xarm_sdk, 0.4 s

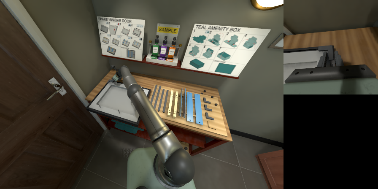R 784 404 55, 26 67 -69, 93 -37 0, 25. Base. Camera 10 145 697, 65 -4 -75, -6 -100 0
arm.set_servo_cartesian([784.4, 403.9, 55.3, -179.8, -46.1, 68.4])
arm.set_gripper_position(194)
base.move(0.0, 0.0, 0.0)

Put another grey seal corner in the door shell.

arm.set_servo_cartesian([775.2, 387.7, 95.5, -180.2, -45.1, 69.6])
base.move(0.1, 0.0, 0.0)
